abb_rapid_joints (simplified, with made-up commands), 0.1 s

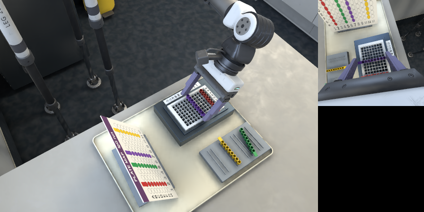R joints -65 83 79 86 66 91 74, 755 102 71, -6 -55 -83, -99 11 0, 82. Torso joints 618. Camera 988 -215 679, -40 33 -85, 63 78 0
MoveAbsJ [-65.2,82.7,79.3,86.1,65.5,91.1,73.5], v10, fine, tool0;
g_MoveTo 81.9;
Set_torso [618.1];

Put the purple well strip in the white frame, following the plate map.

MoveAbsJ [-65.2,82.2,79.7,86.1,65.9,90.8,73.7], v40, fine, tool0;
g_MoveTo 77.5;
